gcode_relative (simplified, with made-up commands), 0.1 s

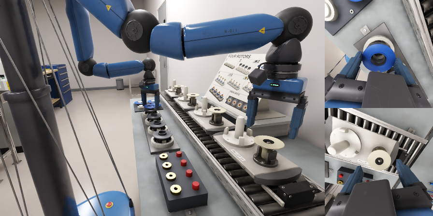R 615 -443 138, 0 0 -100, 51 -86 0, 84. L 391 174 32, 0 0 -100, 71 -70 0, 81. Base. Camera 282 -776 322, 17 93 -31, 98 -19 -3

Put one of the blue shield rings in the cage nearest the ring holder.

T2 G91 G1 X0.1 Y0.0 Z-1.2 A0.0 B0.0 C0.0 S68.8
